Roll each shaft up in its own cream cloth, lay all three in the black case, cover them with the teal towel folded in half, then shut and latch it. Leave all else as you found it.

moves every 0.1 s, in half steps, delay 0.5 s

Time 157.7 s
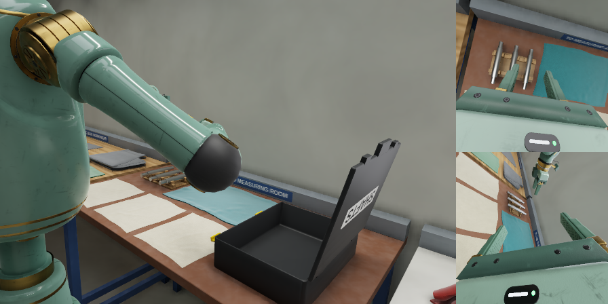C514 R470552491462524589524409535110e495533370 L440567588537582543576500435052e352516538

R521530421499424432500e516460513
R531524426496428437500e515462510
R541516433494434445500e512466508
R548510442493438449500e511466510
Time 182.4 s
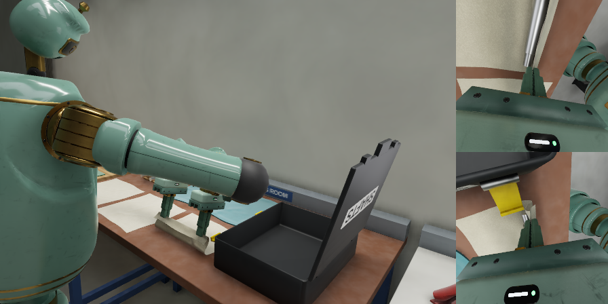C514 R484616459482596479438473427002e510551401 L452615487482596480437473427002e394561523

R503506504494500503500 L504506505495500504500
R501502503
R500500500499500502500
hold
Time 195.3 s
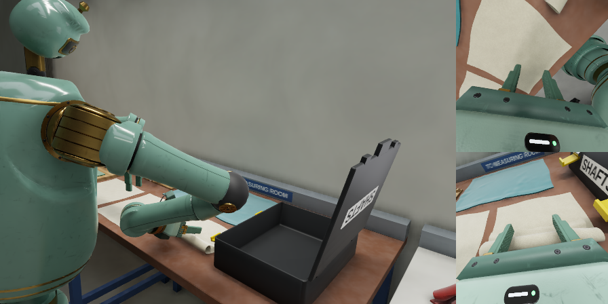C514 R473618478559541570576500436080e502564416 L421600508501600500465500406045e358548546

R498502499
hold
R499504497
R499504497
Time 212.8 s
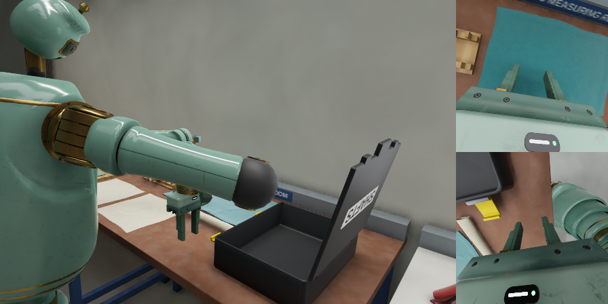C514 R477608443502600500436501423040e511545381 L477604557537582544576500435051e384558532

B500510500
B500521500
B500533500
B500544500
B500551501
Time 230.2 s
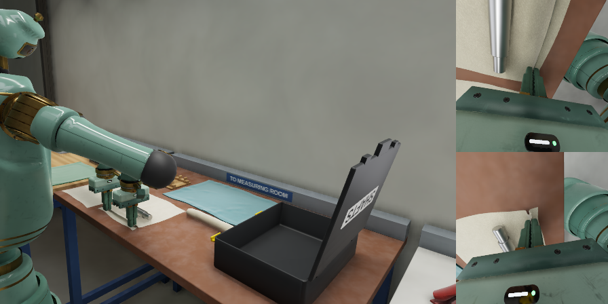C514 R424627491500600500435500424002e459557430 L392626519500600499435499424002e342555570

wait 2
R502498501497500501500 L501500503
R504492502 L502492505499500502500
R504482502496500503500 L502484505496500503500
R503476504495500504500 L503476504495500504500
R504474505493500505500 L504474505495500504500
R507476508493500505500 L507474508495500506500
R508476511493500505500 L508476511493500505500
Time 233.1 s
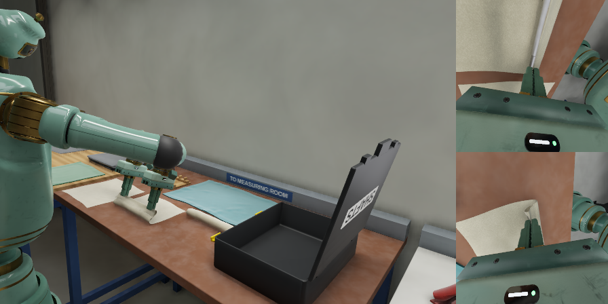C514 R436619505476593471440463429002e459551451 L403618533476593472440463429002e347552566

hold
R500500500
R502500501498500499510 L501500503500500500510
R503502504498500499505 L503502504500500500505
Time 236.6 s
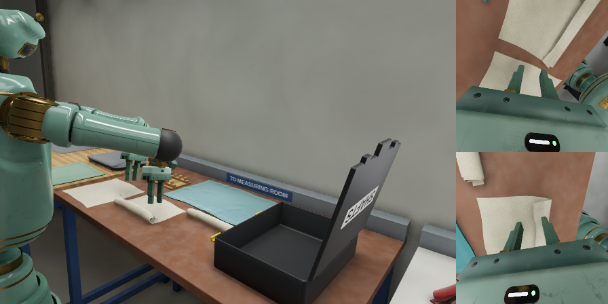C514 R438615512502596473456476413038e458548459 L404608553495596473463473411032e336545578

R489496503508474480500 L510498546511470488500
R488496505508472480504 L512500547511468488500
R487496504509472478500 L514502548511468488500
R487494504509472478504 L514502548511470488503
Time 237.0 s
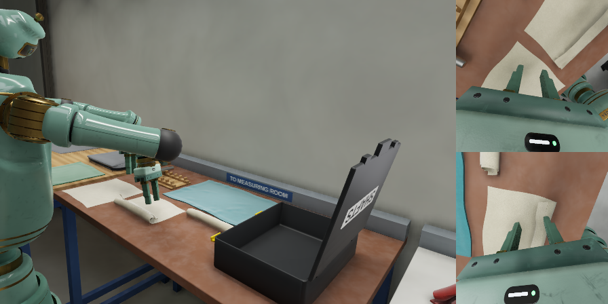C514 R436614513522596482473489404046e458549460 L402604564509598480483482403035e325542584

R488494505509472478500 L514502548511470488500
R487496507508472480505 L512500547511470488500
R486496506508472480500 L511500548511468488500e494494503
R486494506509472478504 L513500549512468486504
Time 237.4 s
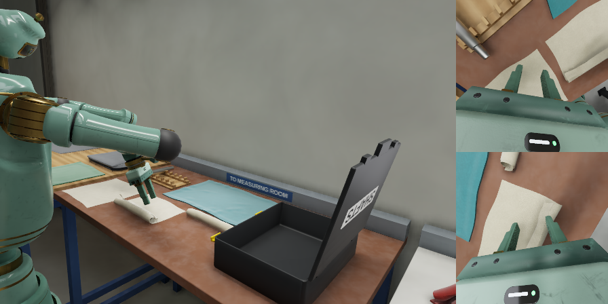C514 R434614514539592495491498400054e457549462 L404603574521597491504490401038e321542586

R486494506509472478500 L513498549512468486500
R486494506511472479503 L511500548511468488500
R486496506510474480500 L512500547511470488500
R486498506508474480503 L512500547511470488503
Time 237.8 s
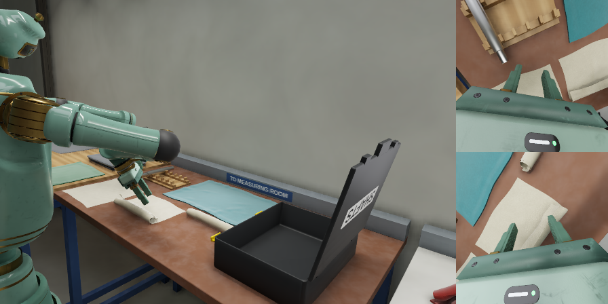C514 R431613515553584510512505401063e456551464 L407604584530595504526496403041e319542587

R487502507509472478500 L511498548512468486500
R488506505509472478500 L510498546510470485500
R488508505509472478500 L510498541510474489500
R488508505509472478505 L508498536509476491500
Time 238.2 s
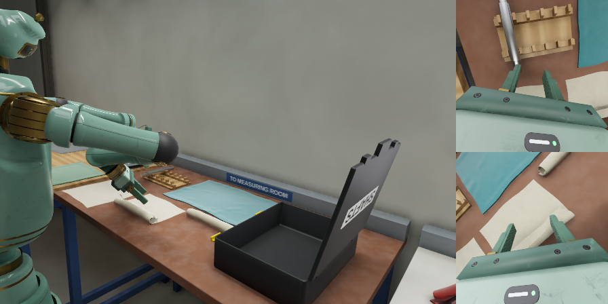C514 R428611517561574528533508406070e454553465 L410604595536591519548500412045e318542587

R488508505510472480500 L504498527506482492500
R488510505509474482500e496510500 L501498516505488496500
R488510505508478484500e496518491 L501498507
R490512502506482485500e496522487
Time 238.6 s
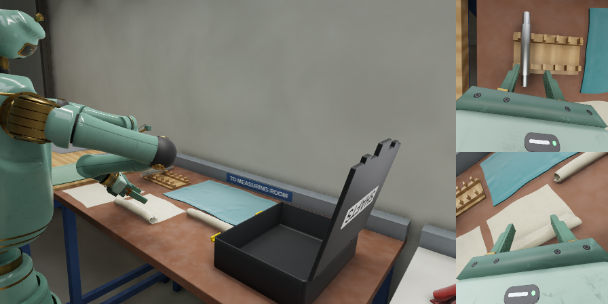C514 R425612518565562545552507415073e453556466 L412604605538586534566500425048e320543586

R492512498505488491500e497518489
R493510496503492495500e498514490 L498500499
R496508498e498514490
R498506499e499512488
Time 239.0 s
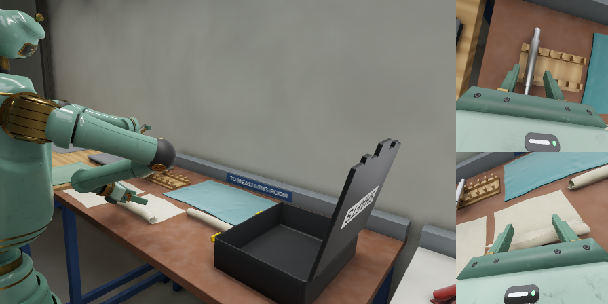C514 R423614520562548562569503428078e452558467 L413604611537582543576500435048e322544585

hold
hold
hold
hold
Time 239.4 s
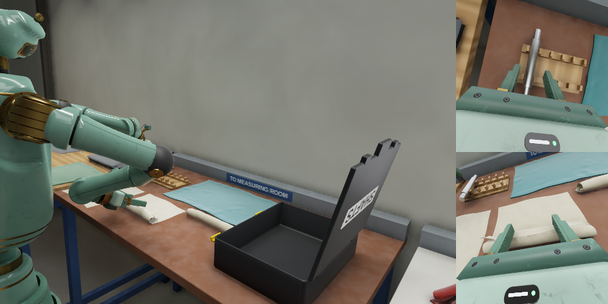C514 R421616520559541569576500435078e451562465 L414604611537582543576500435048e322544585

hold
R499500497
R497502496e498510490
R496504498e498514486
R498504499e497512487
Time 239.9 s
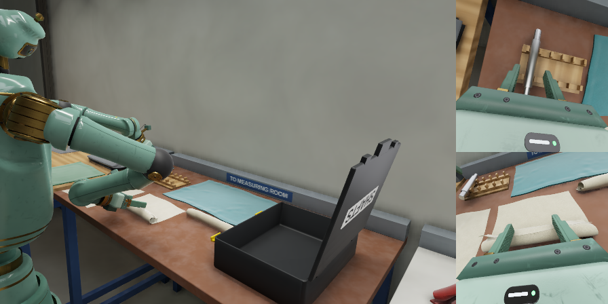C514 R421617520559541569576500435078e451563463 L414604611537582543576500435048e322544585

R499504497
R499502497
R499504497
hold
R497506496
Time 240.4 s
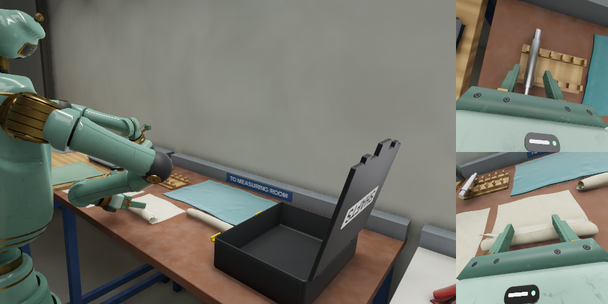C514 R420618520559541569576500435078e451565462 L414604611537582543576500435048e322544585

R500500500
hold
hold
hold
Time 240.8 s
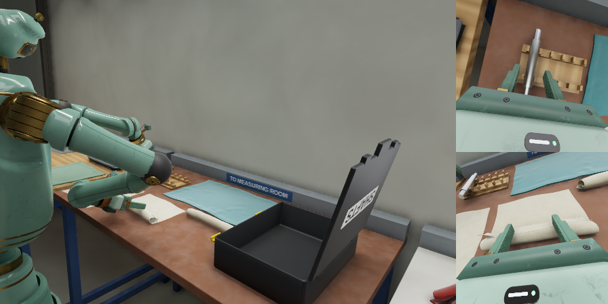C514 R420618519559541570576500435078e450566461 L414604611537582543576500435048e322544585

hold
hold
R499500497
hold
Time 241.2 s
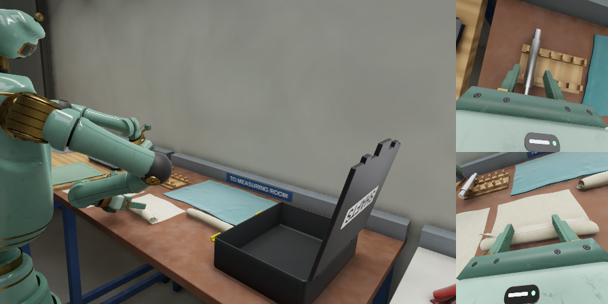C514 R420618519559541569576500435078e450566461 L414604611537582543576500435048e322544585

R499502497
hold
R500502500
R502504501
R504504505
R507506508
R509508509
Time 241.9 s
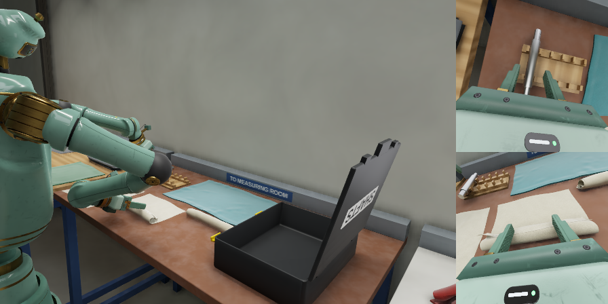C514 R420618519559541570576500435078e450566460 L414604611537582543576500435048e322544585

R509506509
R509506509
R510506512
R510508512
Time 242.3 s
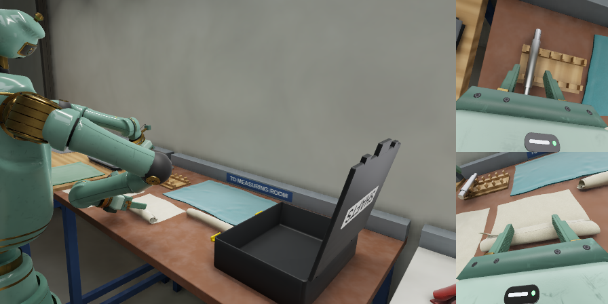C514 R421619520559541570576500435078e451566461 L413604611537582543576500435048e322544585

R509508509
R509508509
R509508509
R507508508
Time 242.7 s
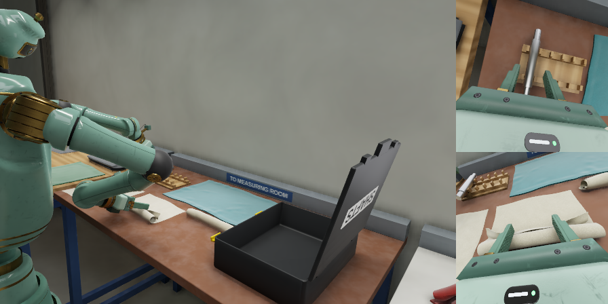C514 R423620522559541570576500435078e451564462 L413604611537582543576500435048e322544585

R507508508
hold
hold
R499506497
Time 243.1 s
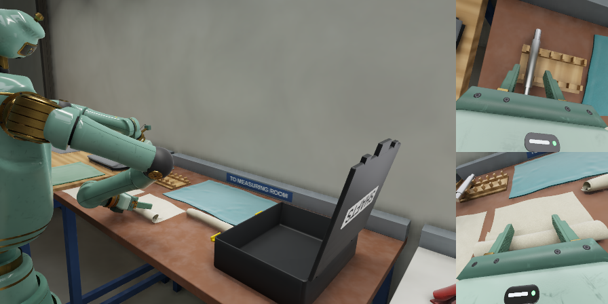C514 R425620525559540570576500435078e451562463 L413604611537582543576500435048e322544585

hold
hold
hold
R500504500
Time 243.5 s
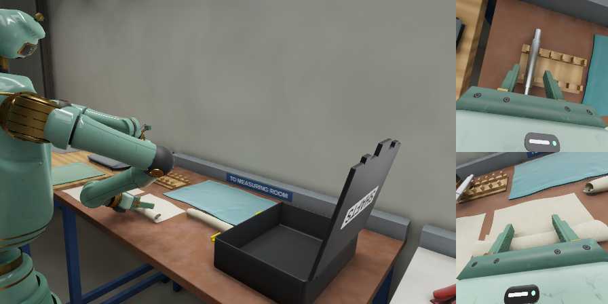C514 R426621526559541570576500435078e451561464 L414604611537582543576500435048e322544585

R504506502
R506506505
R509506509
R511508513
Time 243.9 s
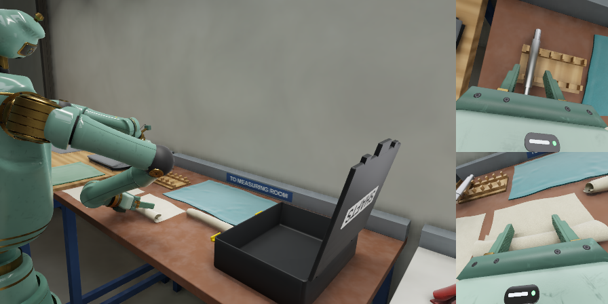C514 R426621526559541570576500435078e451561464 L414604611537582543576500435048e322544585

R514510516
R514512516
R513512514
R511510513
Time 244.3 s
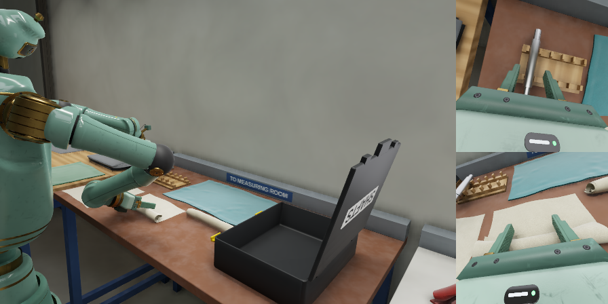C514 R427621528559541570576500435078e451561465 L413604611537582543576500435048e322544585

R513512514
R513512514
R509508509
R504506505
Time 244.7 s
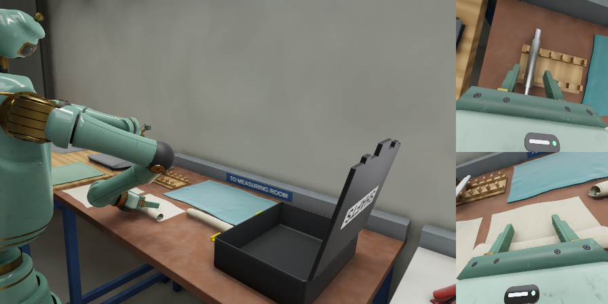C514 R430622531559541570576500435078e451559466 L413604611537582543576500435048e322544585

hold
hold
hold
hold
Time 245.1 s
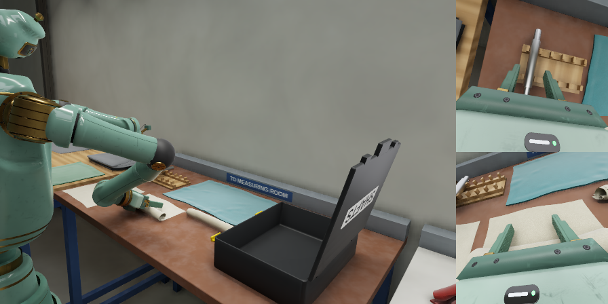C514 R433623534559541570576500435078e451557468 L414604611537582543576500435048e322544585

R502498501
R502496501e501508489
R496490495e502516479
R486482484e503516477
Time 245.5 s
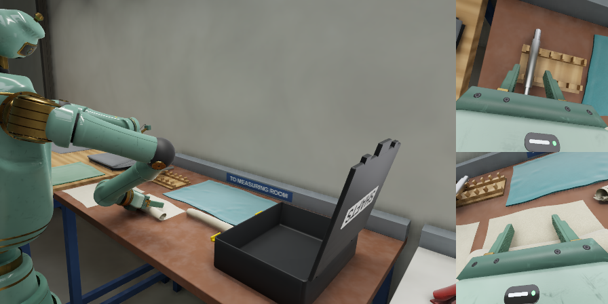C514 R433623535559541570576500435078e451557468 L414604611537582543576500435048e322544585

R476476472e504514479
R469476464e502516479
R470482466
R477490475
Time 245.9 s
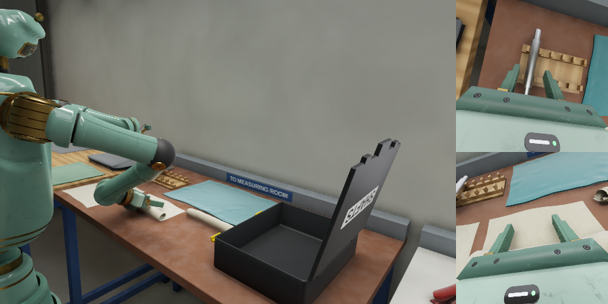C514 R434623535559542569576500435078e452557467 L414604611537582543576500435048e322544585

R487500486
R493506492
hold
hold
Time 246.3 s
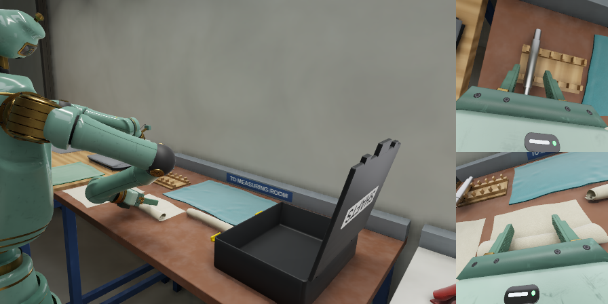C514 R428618529559542569576500435078e453560463 L414604611537582543576500435048e322544585

hold
hold
R498502499
R500504500
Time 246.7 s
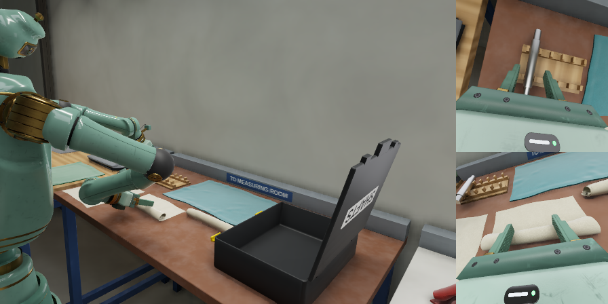C514 R426618526559541569576500435078e452563460 L414604611537582543576500435048e322544585

R504504505
R507506508
R511508513
R514510516
R514512516
R514512516
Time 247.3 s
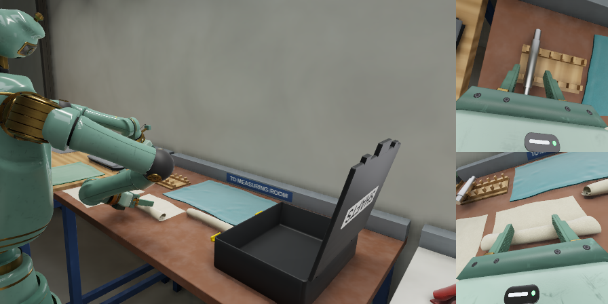C514 R426618526559541570576500435078e452563460 L414604611537582543576500435048e322544585

R515514515
R515514515
R515512515
R513512514
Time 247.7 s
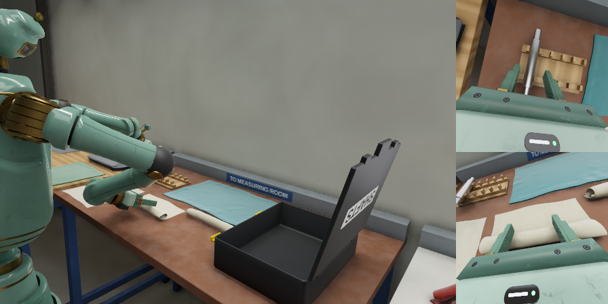C514 R429619529559540570576500435078e452562462 L414604611537582543576500435048e322544585

R514514516
R514514516
R515512515
R515514515
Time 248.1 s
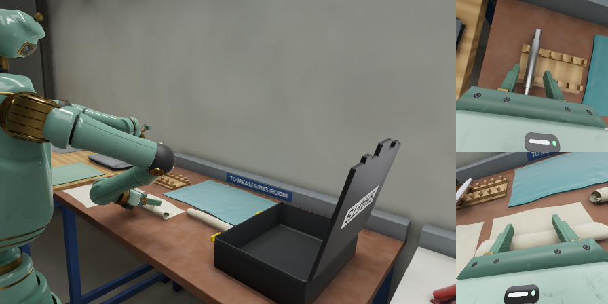C514 R432620533559540570576500435078e452560463 L413604611537582543576500435048e322544585

R515514515
R515512515
R515512515
R516514517
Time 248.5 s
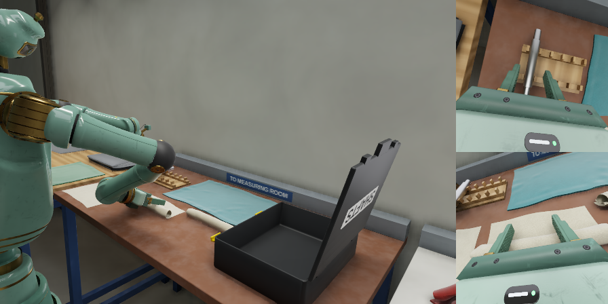C514 R435621537559540570576501435078e452558465 L413604611537582543576500435048e322544585

R514512516
R511512513
R511510510
R508508506
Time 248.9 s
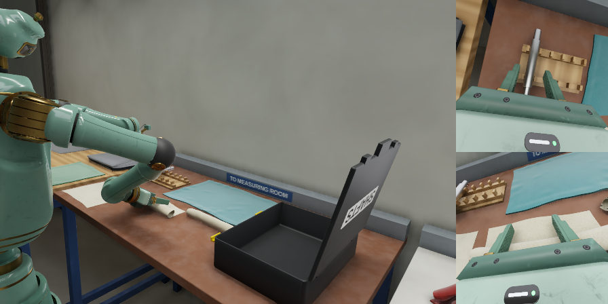C514 R438622540559541570576501435078e452557467 L413604611537582544576500435048e322544585

hold
hold
hold
hold
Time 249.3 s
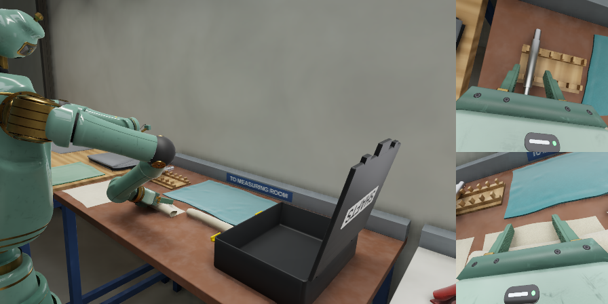C514 R441623544559541570576500435078e452556469 L413604611537582544576500435048e322544585

R500498500500500500500
R499496497e501510489
R493488492e505518478
R485482481
R474476468501500498500
R468474461
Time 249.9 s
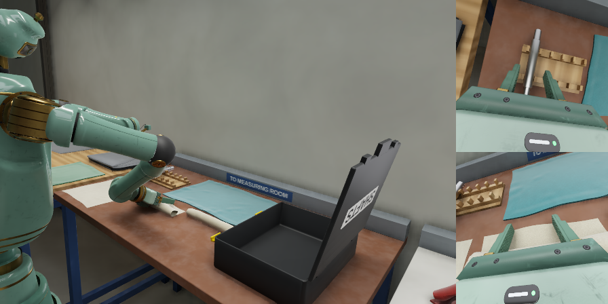C514 R442624545559541569576500435078e452555469 L413604611537582543576500435048e322544585

R469480464
R474488471
R484500483
R493506492
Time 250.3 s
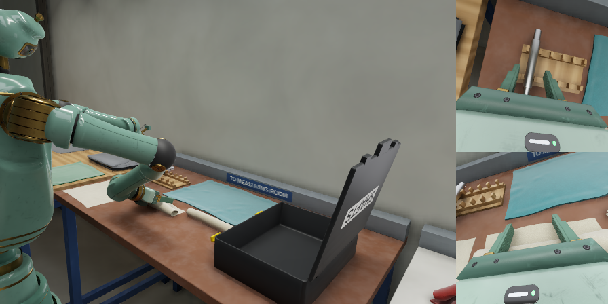C514 R441622543559542569576500435078e453557466 L414604611537582543576500435048e322544585

hold
hold
hold
R498506499
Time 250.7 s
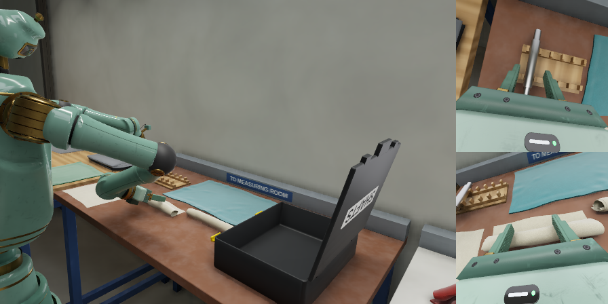C514 R435617536559541569576500435078e454559461 L414604611537582543576500435048e322544585

hold
R499504497
hold
R500504500
R504506505
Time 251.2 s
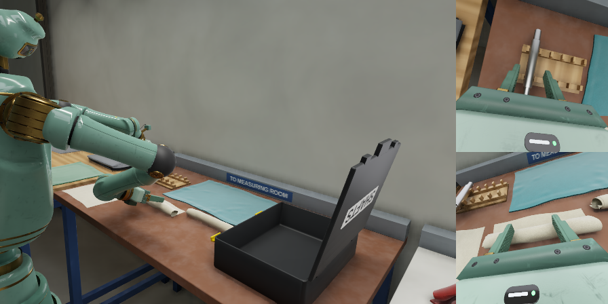C514 R434618535559540570576500435078e453560461 L414604611537582543576500435048e322544585

R509508509
R513510514
R514512516
R514512516
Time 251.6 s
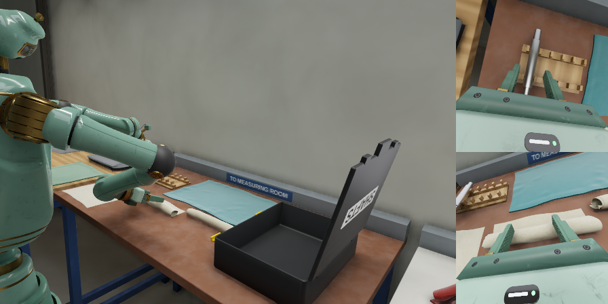C514 R434618535559540570576500435078e453561461 L414604611537582543576500435048e322544585

R514514516
R514514516
R514514516
R516514517
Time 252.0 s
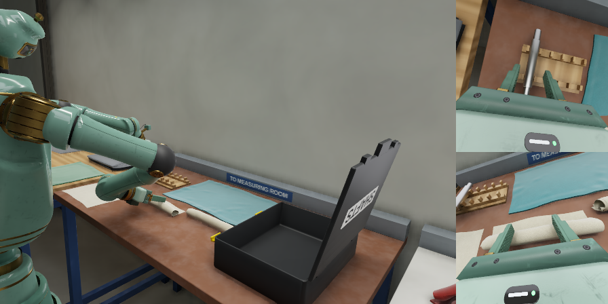C514 R436618537559540570576500435078e453560462 L413604611537582543576500435048e322544585

R516514517
R516516517
R516514517
R516516517
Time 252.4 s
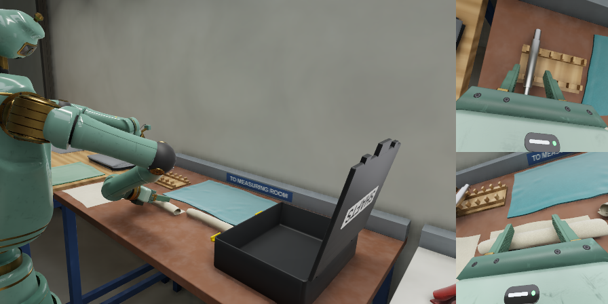C514 R439620541560540570576500435078e453559463 L413604611537582544576500435048e322544585

R515516519
R516516517
R516514517
R516514517
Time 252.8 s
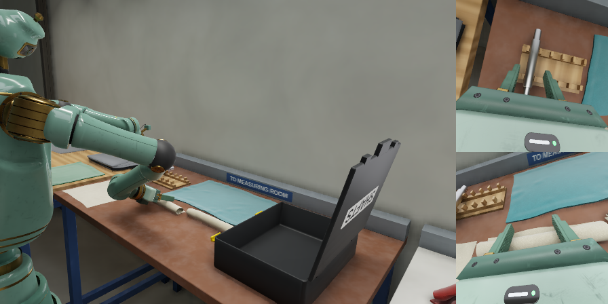C514 R442620545560540570576500435078e453557465 L413604611537582544576500435048e322544585

R512514515
R510510512
R506510505
hold
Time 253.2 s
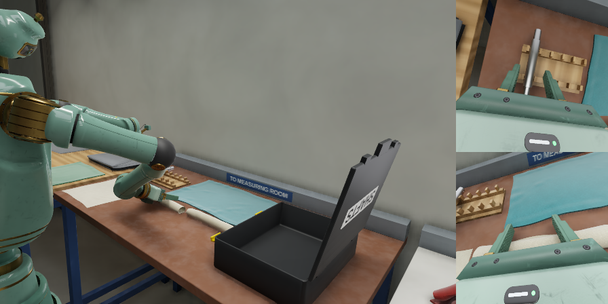C514 R446621549559540570576500435078e452556467 L413604611537582543576500435048e322544585

hold
hold
hold
R498506499
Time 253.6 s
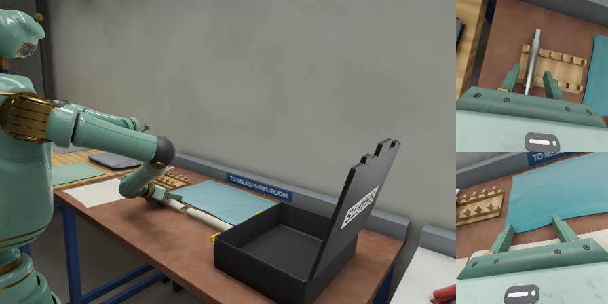C514 R449623553559541569576500435078e451556469 L413604611537582544576500435048e322544585

R500504500
R500498500
R500492500
R497482501
R496472500501500498497
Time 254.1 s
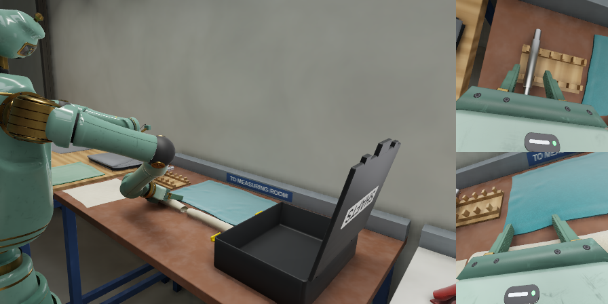C514 R449623553559541569576500435078e451556469 L413604611537582543576500435048e322544585

R491468495500500500497
R484468492499502502497
R479472489500506504500
R472476488500512509500
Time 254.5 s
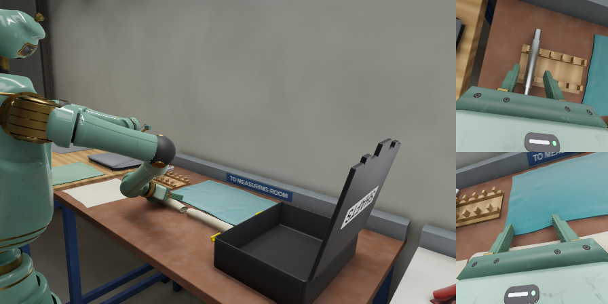C514 R449622553559541569576500435078e452555469 L414604611537582543576500435048e322544585

R465486484499518515500e494508508
R461492484499522520495
R458496485498524521500 L500502500
R456496484497526523500 L502506501
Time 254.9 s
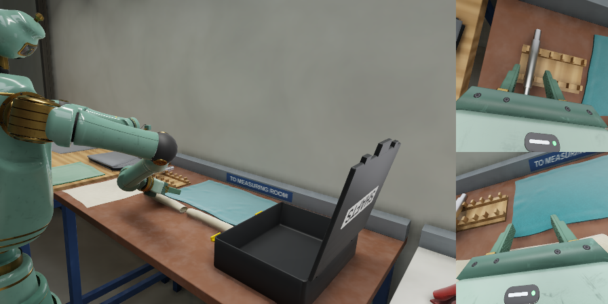C514 R447615552559542569575500434074e453553468 L414604611537582543576500435048e322544585

R457498482497526523500 L504510505
R456498484499526524496 L505514507
R456498484500526522500 L506518505
R455498483498526521497 L508520506
